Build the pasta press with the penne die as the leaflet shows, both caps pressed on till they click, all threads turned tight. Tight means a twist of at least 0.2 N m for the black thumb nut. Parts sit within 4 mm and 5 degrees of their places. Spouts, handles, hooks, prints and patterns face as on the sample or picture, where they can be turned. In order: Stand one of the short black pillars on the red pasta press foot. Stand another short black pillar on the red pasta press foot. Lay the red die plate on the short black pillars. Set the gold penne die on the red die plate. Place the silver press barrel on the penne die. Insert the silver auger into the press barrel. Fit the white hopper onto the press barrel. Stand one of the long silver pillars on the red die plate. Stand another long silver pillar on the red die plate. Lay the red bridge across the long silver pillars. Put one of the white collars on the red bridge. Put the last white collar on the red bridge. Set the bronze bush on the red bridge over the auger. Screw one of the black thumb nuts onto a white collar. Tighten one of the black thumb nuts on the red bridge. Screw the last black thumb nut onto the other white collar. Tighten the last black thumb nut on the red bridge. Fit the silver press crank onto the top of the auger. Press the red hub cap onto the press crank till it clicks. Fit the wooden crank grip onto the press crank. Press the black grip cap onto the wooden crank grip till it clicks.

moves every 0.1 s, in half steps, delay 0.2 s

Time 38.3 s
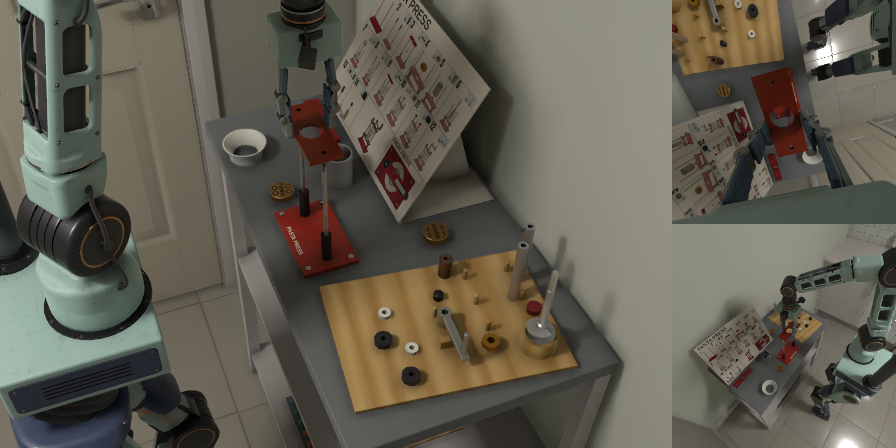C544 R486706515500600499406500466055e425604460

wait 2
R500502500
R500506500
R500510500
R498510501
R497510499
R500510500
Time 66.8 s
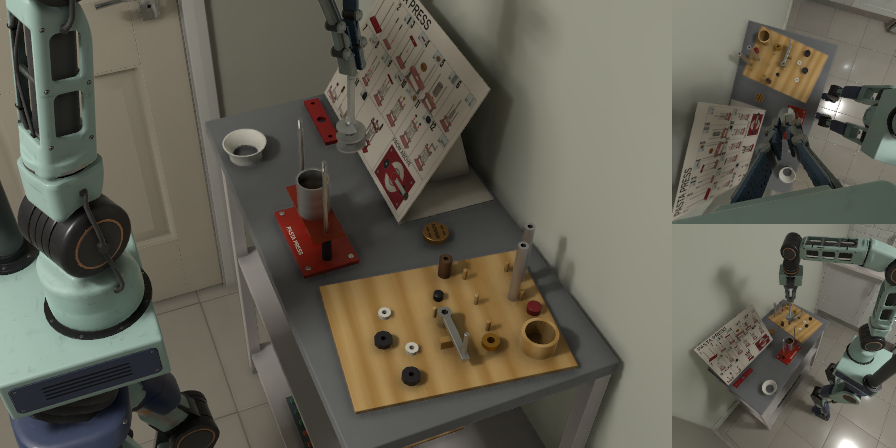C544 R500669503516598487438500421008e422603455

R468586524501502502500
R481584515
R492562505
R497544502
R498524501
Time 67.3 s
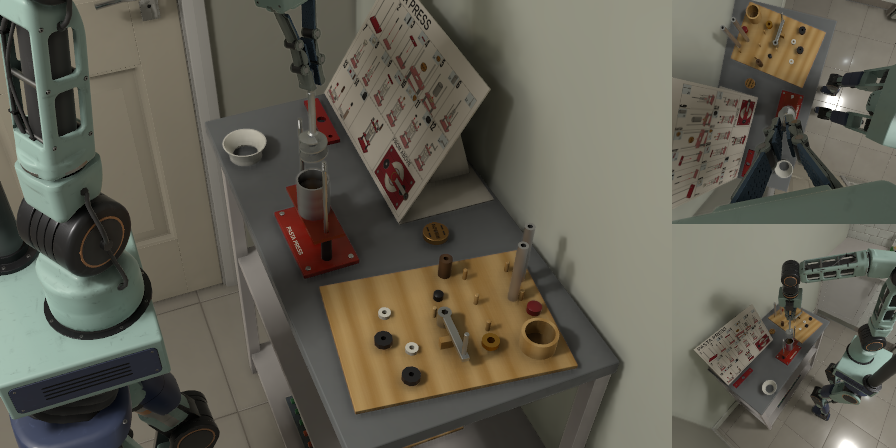C544 R487685512516598486436500423008e420603455

R500512500
hold
hold
hold
R500506500
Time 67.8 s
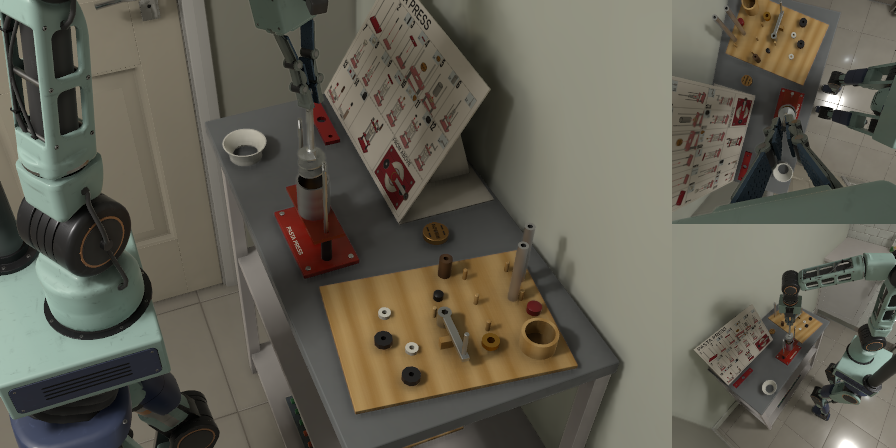C544 R486692512516598487436500423008e420603456

R499512498
R499516498
R500514500
R500512500
R500512500
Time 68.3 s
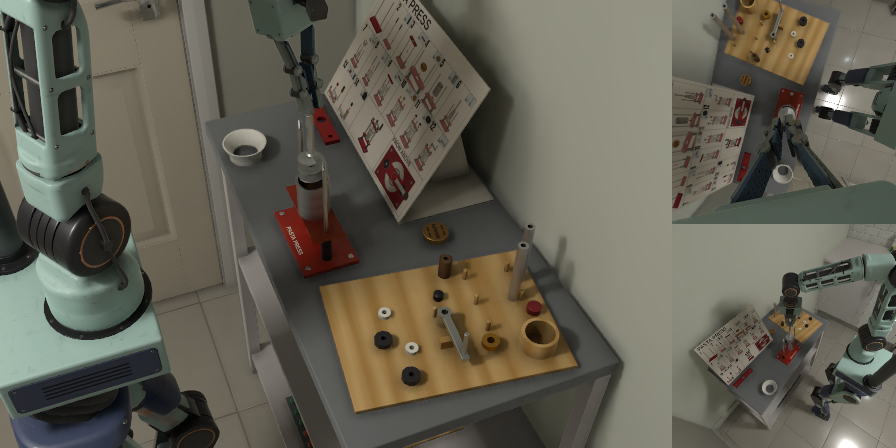C544 R486694512516598487436500423008e421603456

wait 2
R500500500
hold
R500504500
R500520500
R500538500
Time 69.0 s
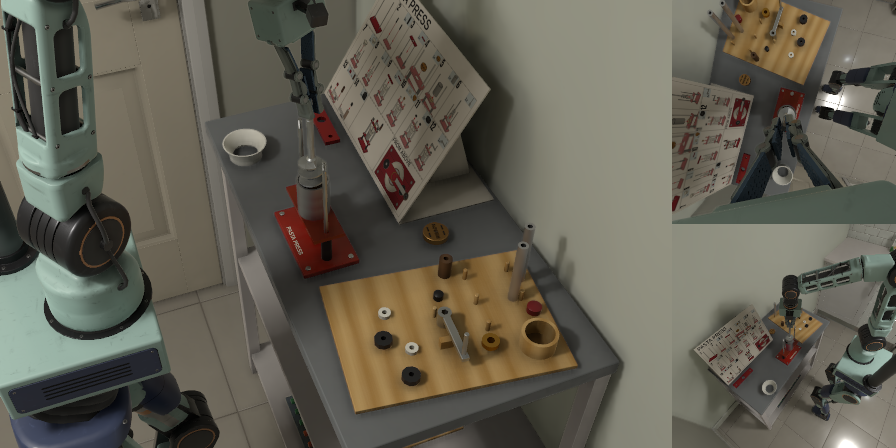C544 R486696512516598487436500423008e421603456

R500550500
R500550500
R500538500
R500522500
R500510500
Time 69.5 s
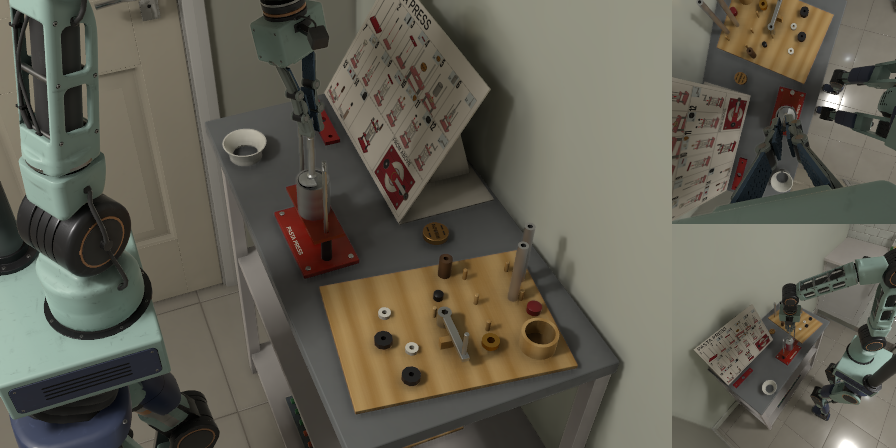C544 R486706512516598487436500423008e423604459

hold
hold
R500500500
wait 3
R500500500500500500510
hold
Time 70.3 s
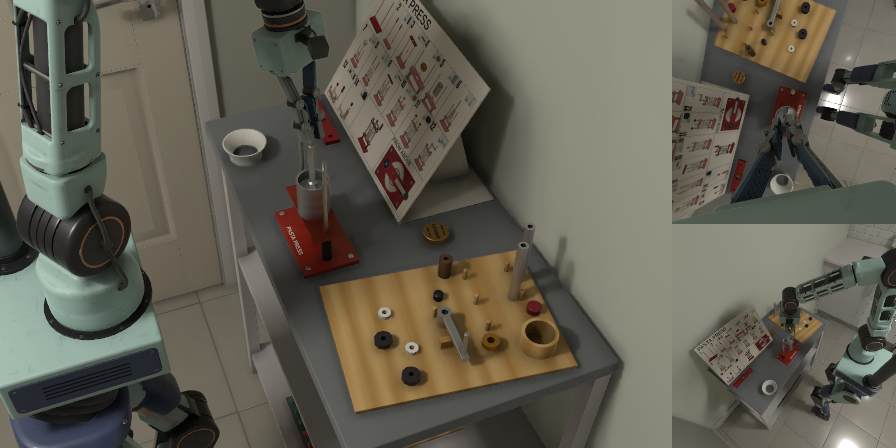C544 R486709512516598487436500423008e424604460

hold
hold
hold
hold
hold
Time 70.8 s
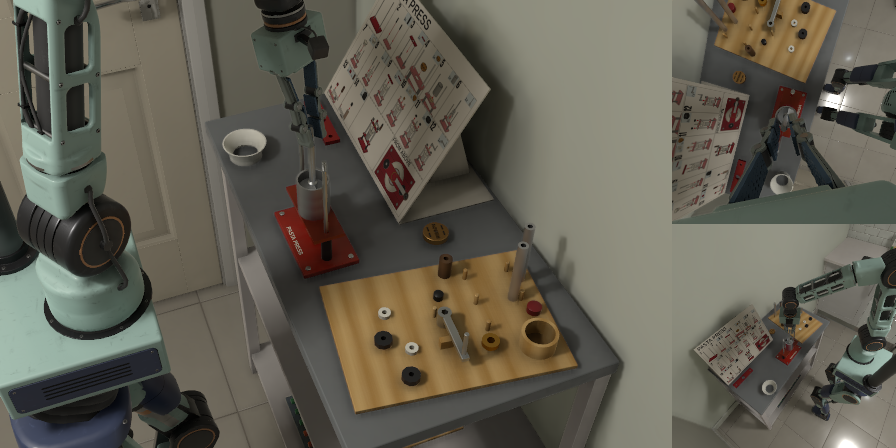C544 R486709512516598487436500423018e424604460

R490514518501500502540
R478530539502500503540
R465544559503500505540
R455550573504500507540
R450556581506500506540
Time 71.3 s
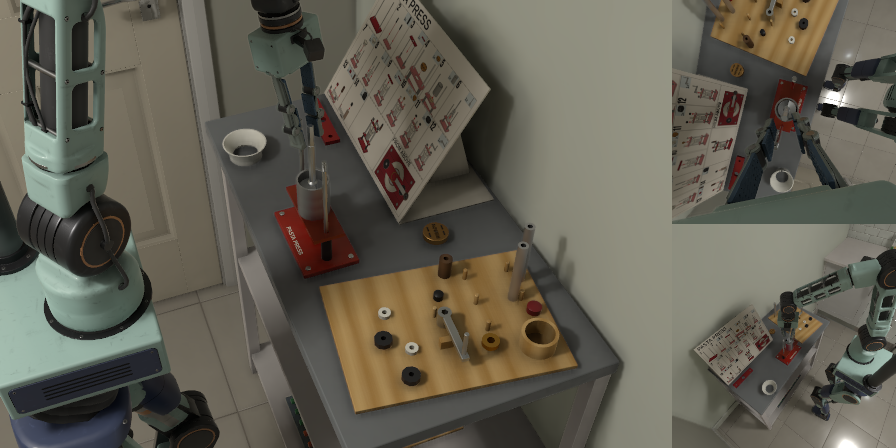C544 R483713518514598488436500423037e425605463

R452556580506500506540
R450556581507500507529
R452556580507500507500
R453556581507500507500
R452556580507500507500
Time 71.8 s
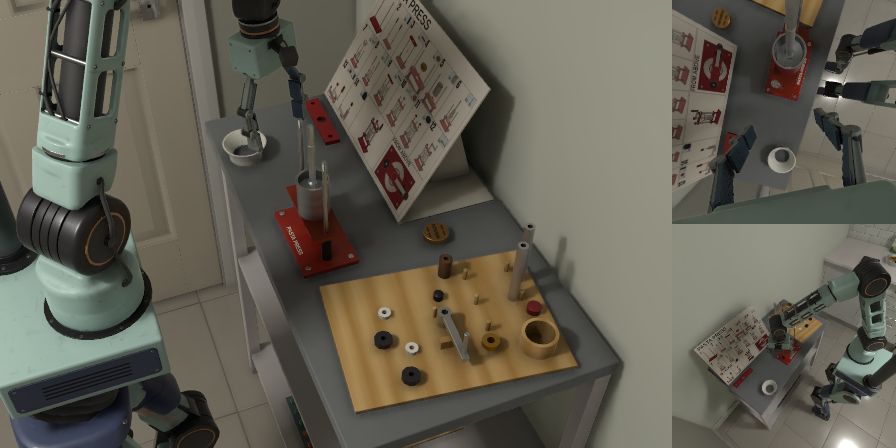C544 R470729540508599492436499423101e430610478

R450556581507498507500
R452556580506500506500
R456552572506500506500
R463548560508500504500
R475538543507500503500
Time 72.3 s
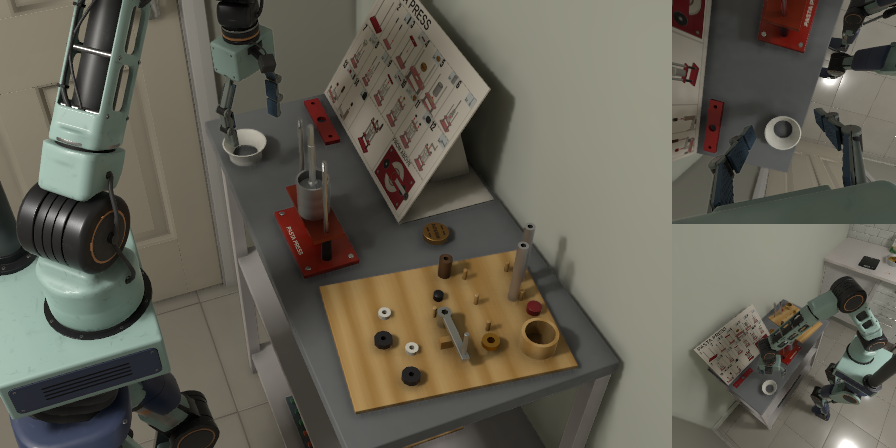C544 R457744562502600496436499423101e434620495

R485530524
R493520512
R498510504501500502500
R500504500
hold
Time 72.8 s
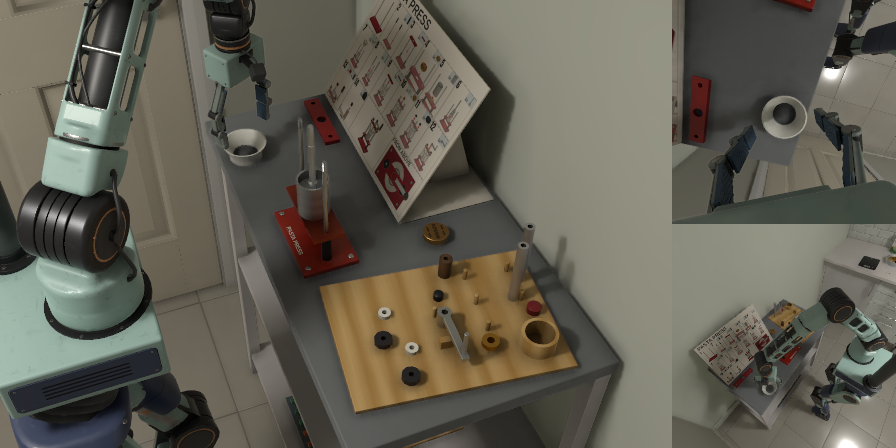C544 R452753570500600499436500423101e434627504

hold
hold
R500518500
R500536500
R500542500
R501534497
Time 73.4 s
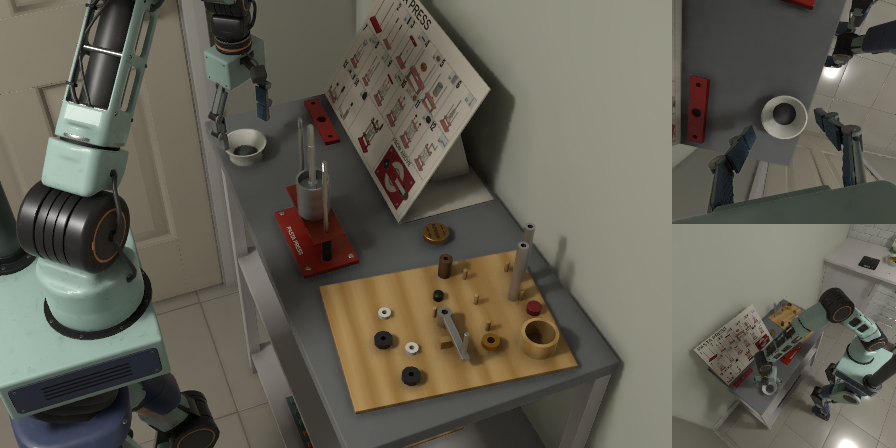C544 R452754570500600500436500423101e435628505

R500518500
R500506500
hold
R500500500500500500472
hold
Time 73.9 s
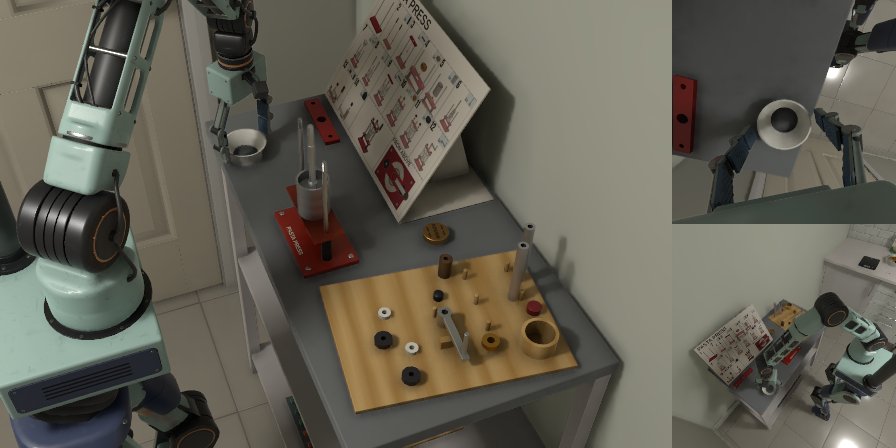C544 R452761570500600500436499423101e436632508

hold
hold
hold
hold
hold
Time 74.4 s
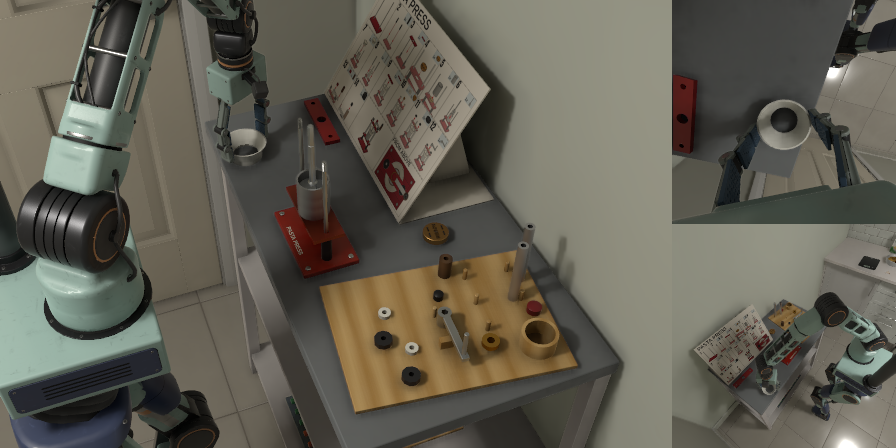C544 R452761570500600500436499423083e436632508

hold
R500480500
R501456497
R504426492
R509408485
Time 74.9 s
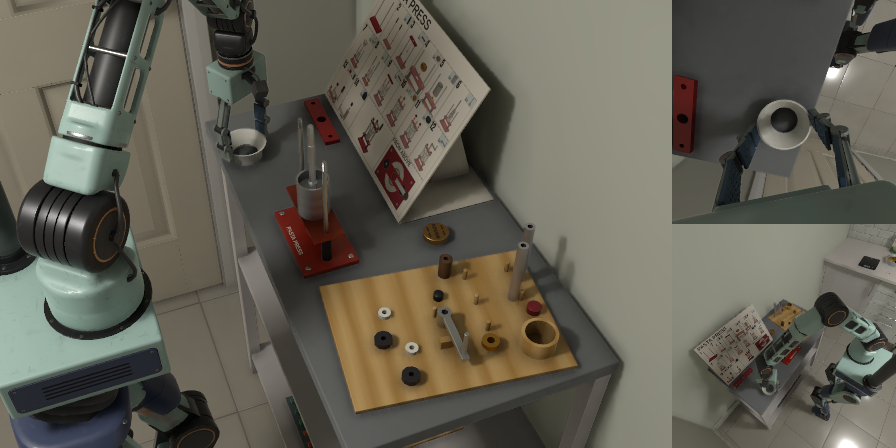C544 R452760570500600500436499423083e435631507

R518406469
R529410452
R535414444
R537416440
R537418440
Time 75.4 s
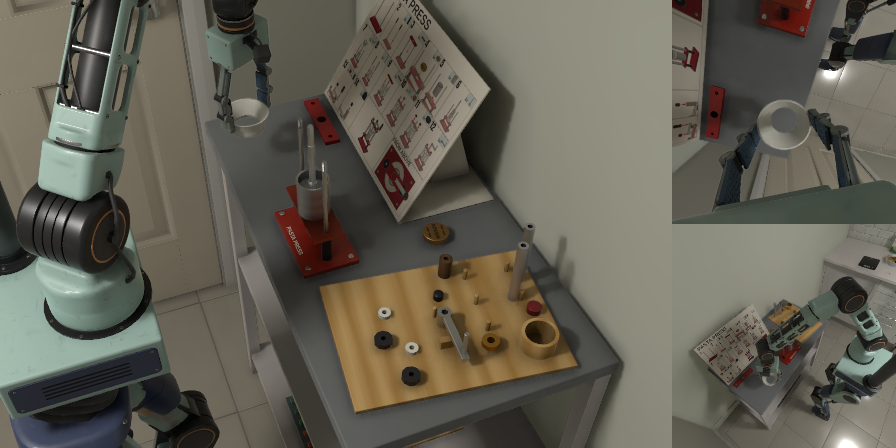C544 R456737563500600500436500423083e433619493

R537418440
R537420440
R539418439
R539420439
R539424436
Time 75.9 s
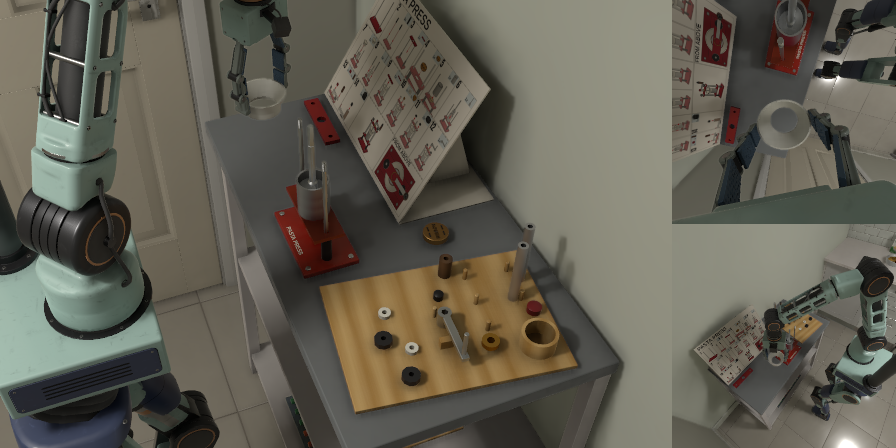C544 R466714547500600500436500423083e429609474

R542432429
R548442423
R553458417
R552480415
R541518432
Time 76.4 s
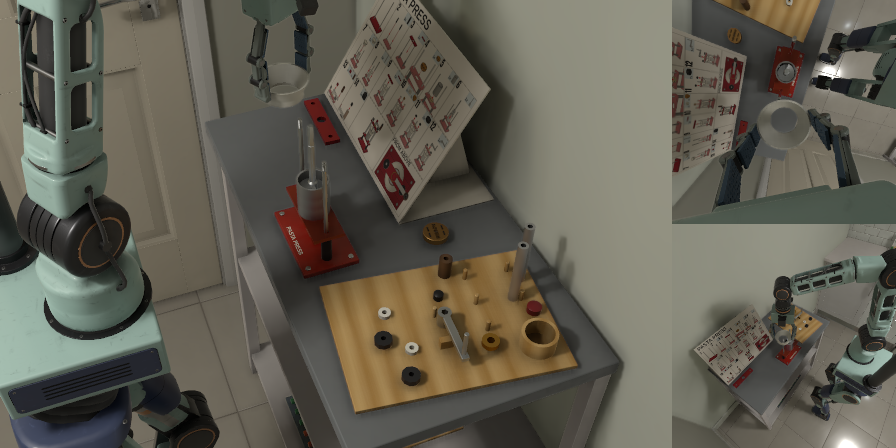C544 R477694528499600500436500423083e424604460

R528554455
R515578478
R506588494
R500584500
R498578501
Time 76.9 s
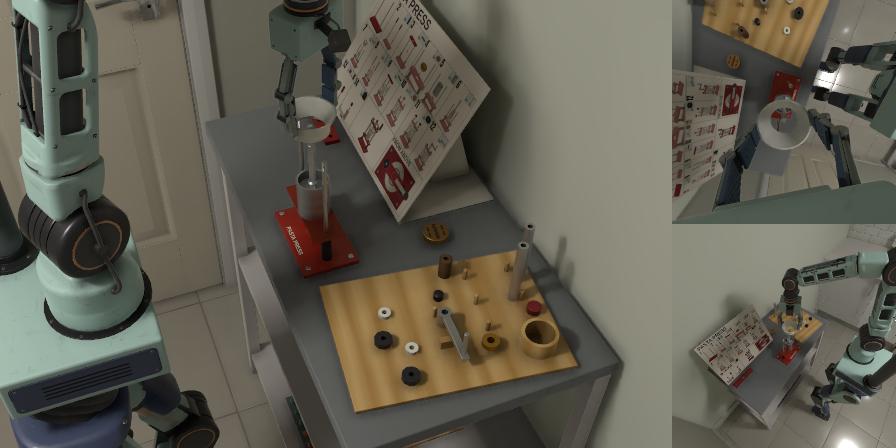C544 R487702512499600500436499423083e425604457

R498560501
R500542500
R500524500
R500512500
R500504500
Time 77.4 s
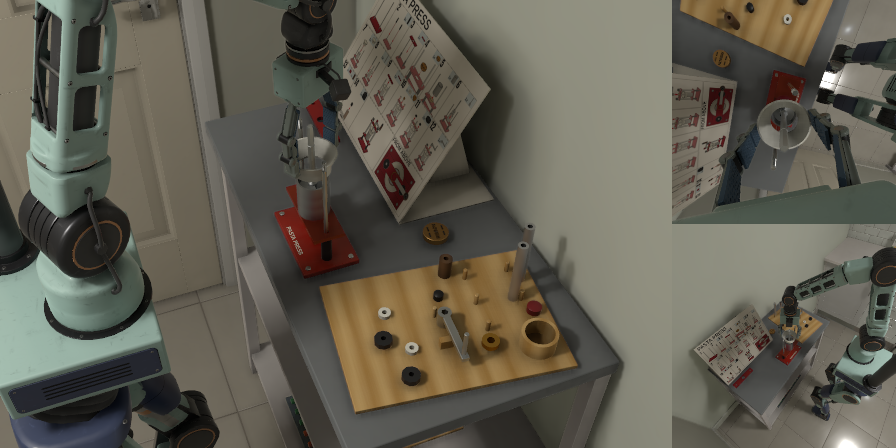C544 R487721512499600500436499423083e430606462

hold
R500500500
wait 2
R500502500
R500506500
R500510500
R500512500
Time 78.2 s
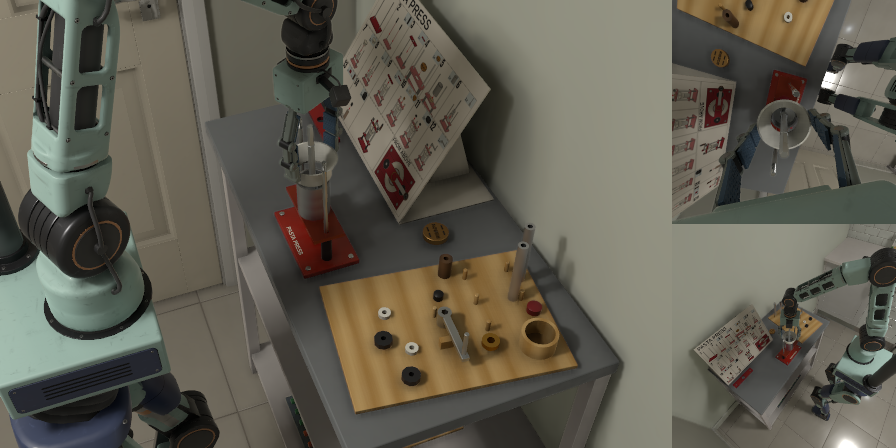C544 R487723512500600500436500423083e431606463

R500512500
R500510500
R500510500
R500512500
R500510500
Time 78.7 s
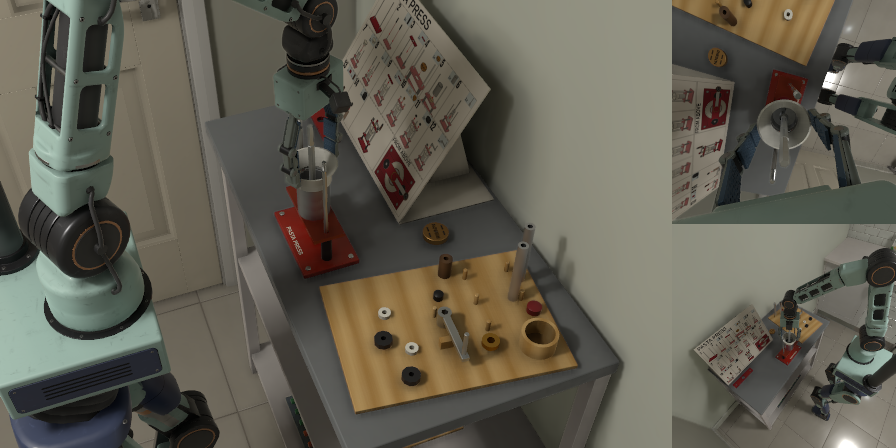C544 R487726512499600500436499423083e432606464

R500506500
hold
hold
R500502500500500500511
hold
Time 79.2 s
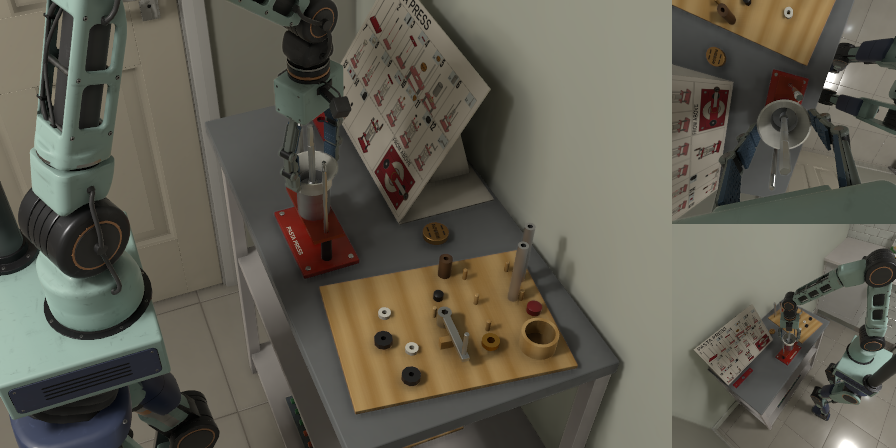C544 R487728512499600500436499423083e433607465

hold
hold
hold
hold
R502480499
R503456498500500500460
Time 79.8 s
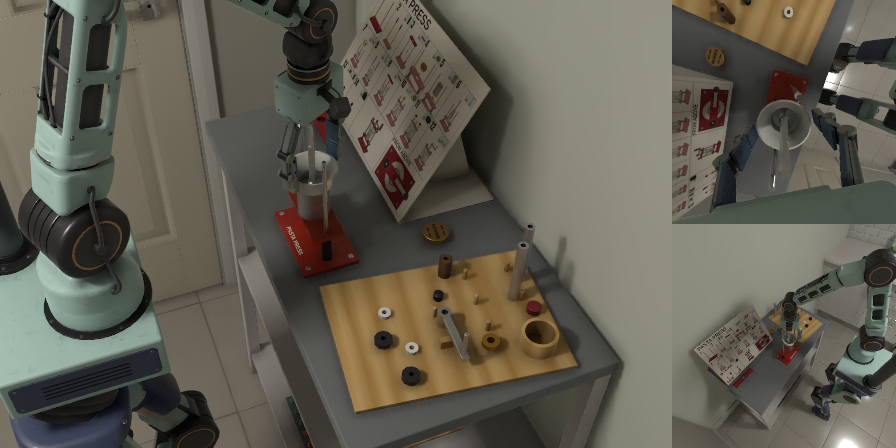C544 R487728512499600500436499423094e433607465

R510430493500502500460
R524414489500504500460
R543418481500508500460
R559430473500512500460
R578464466500514500470
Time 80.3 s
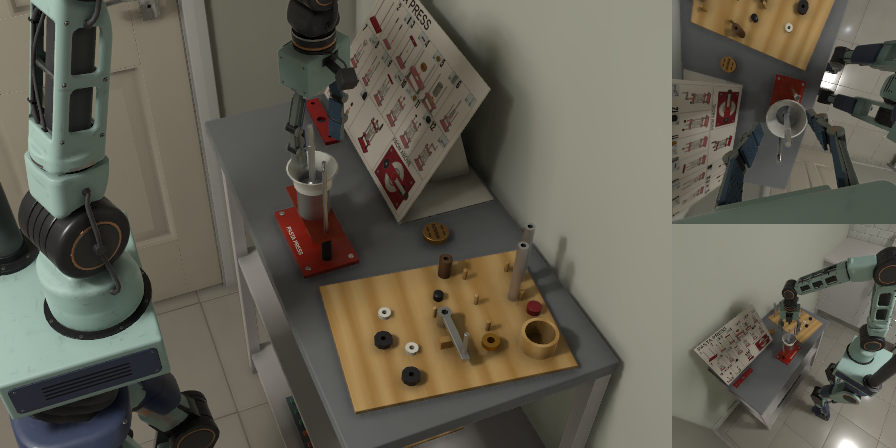C544 R490711510500600500434500425070e429605460

R592494458500516500500
R596518456498518501500
R594526457500518500500
R594530457499518498500
R594530457499518498500
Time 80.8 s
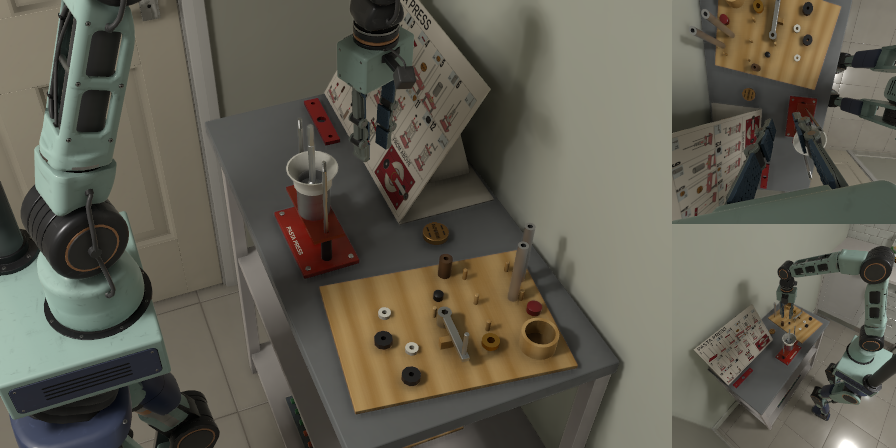C544 R513707500499600500424499435033e437607462

R593530460501518497500
R591530460501516497500
R592530458499516498500
R594530457499518498500
R595530459501518497500
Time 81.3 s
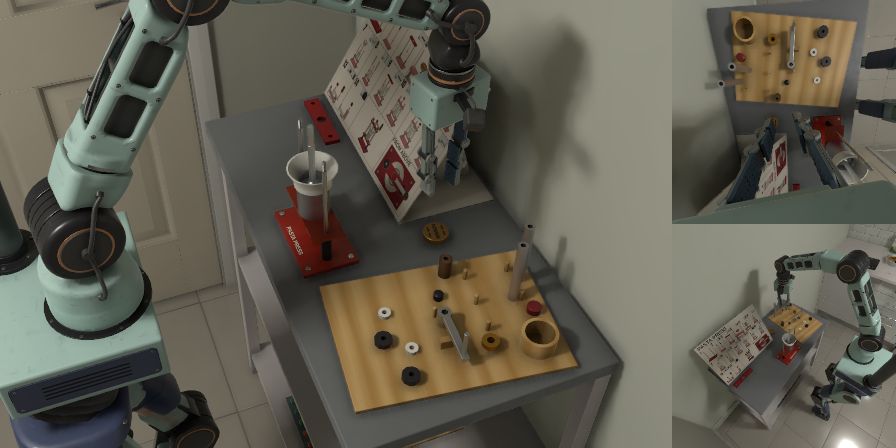C544 R538715488499600500415499448033e455616467

R591528460502516499500
R583528462501516497500
R568528469501514497500
R546524479501510497500
R530522487
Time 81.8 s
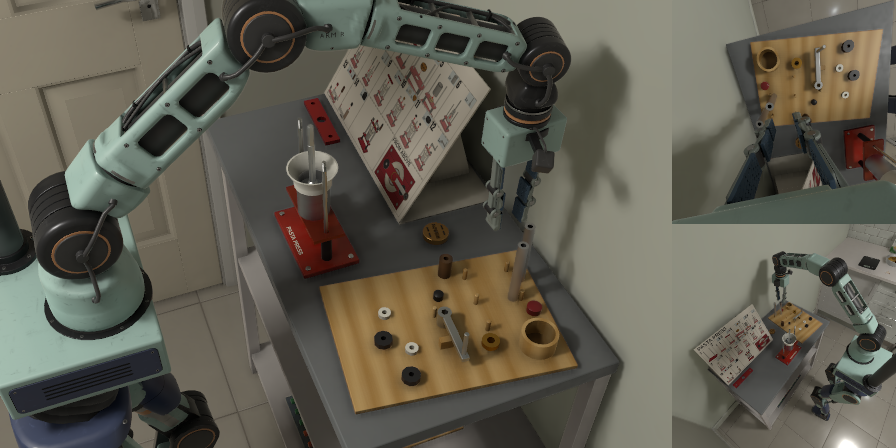C544 R562723477499600500407499462033e476632467

R514514496
R504510499
hold
hold
hold
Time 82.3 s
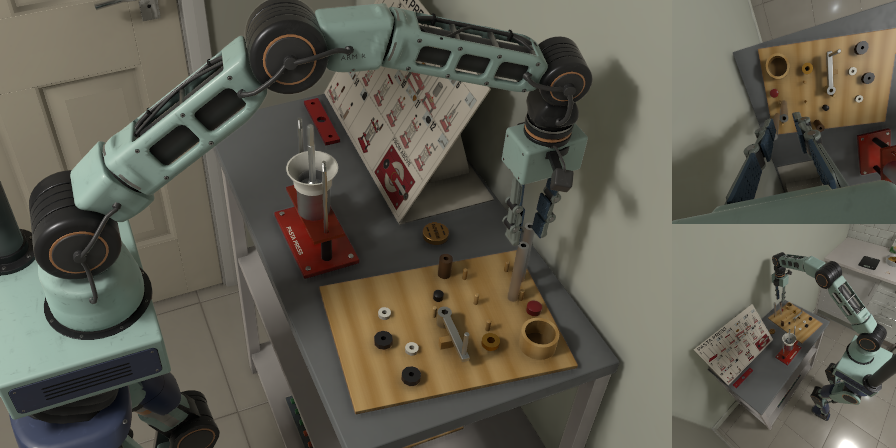C544 R568727475500600500406500465033e482639466

R500516500
R500534500
R498544501
R501544502
R500538500
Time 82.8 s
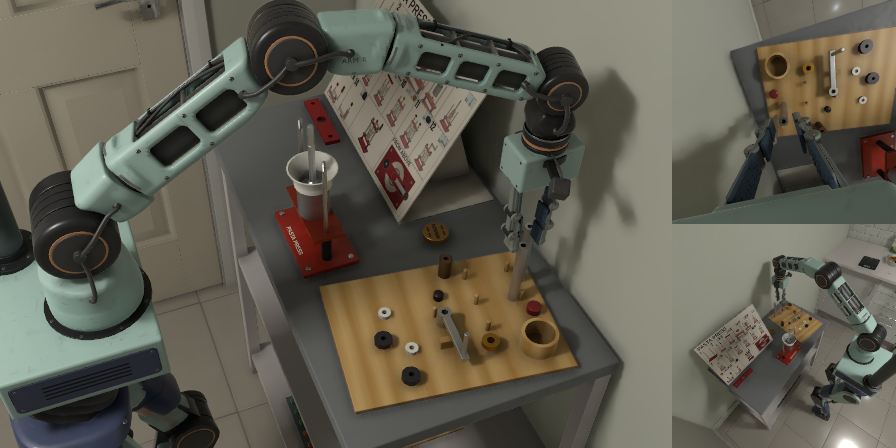C544 R568732475500600500406500465033e482640466

R500528500
R500514500
R500504500
hold
R499500498498502501474
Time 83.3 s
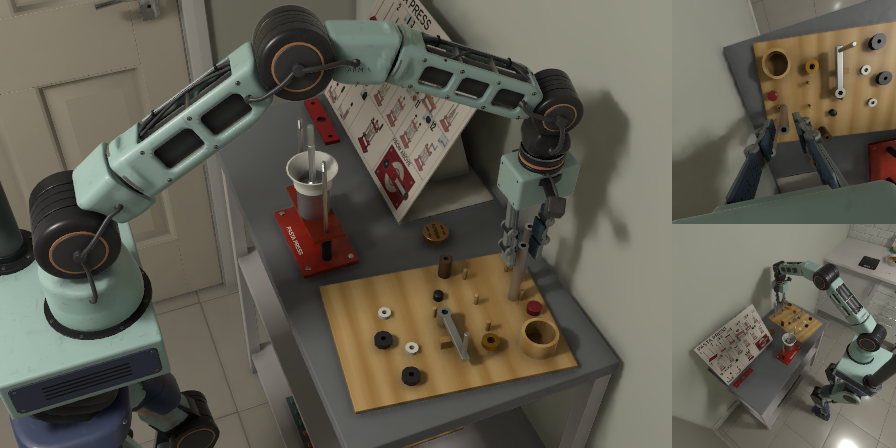C544 R568739475500600500406500465033e484642467

hold
R500500500500500500500
hold
hold
hold
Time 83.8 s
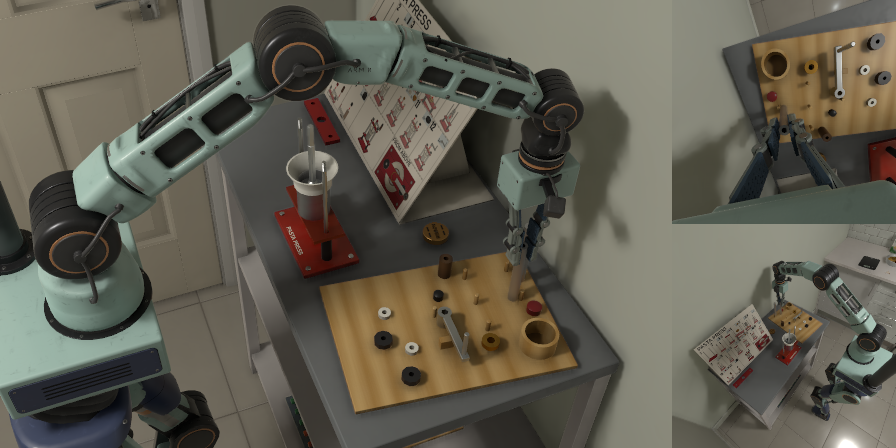C544 R568739475500600500406500466016e484643467

hold
hold
R500480500
R498456501
R490430507
